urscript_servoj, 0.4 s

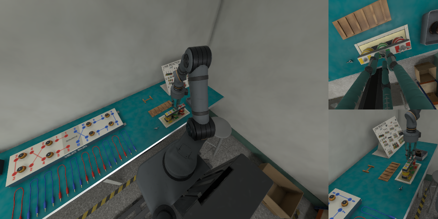R joints 73 -50 30 117 -10 37 125, 412 -280 136, 1 0 -100, 39 -92 1, 27. Torso joints 802. Camera 1 125 828, 50 -35 -79, -58 -82 0
servoj([1.2799, -0.8801, 0.5306, 2.0416, -0.1692, 0.6519, 2.1761])
rq_move(202)
set_torso([0.802])

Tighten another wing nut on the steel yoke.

servoj([1.2735, -0.8721, 0.5068, 2.0345, -0.1799, 0.6903, 2.1632])
